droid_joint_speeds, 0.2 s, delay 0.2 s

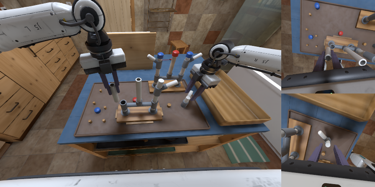R joints 95 55 -102 95 -85 81 -63, 483 -303 122, -1 5 -100, -98 -20 0, 49. L joints 102 31 -88 103 -78 96 -89, 425 106 239, 0 1 -100, 32 -95 -1, 24. Torso joints 350. Base. Head -2 50. Camera 147 -3 545, 64 -2 -77, -3 -100 0

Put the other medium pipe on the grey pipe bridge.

[0.00, 0.00, 0.00, 0.00, 0.00, 0.00, 0.00, 0.62, -0.08, -0.03, -0.05, 0.00, -0.09, -0.08, 0.02, 1.00, 0.000, 0.000, 0.000, 0.00, 0.00, 0.00]
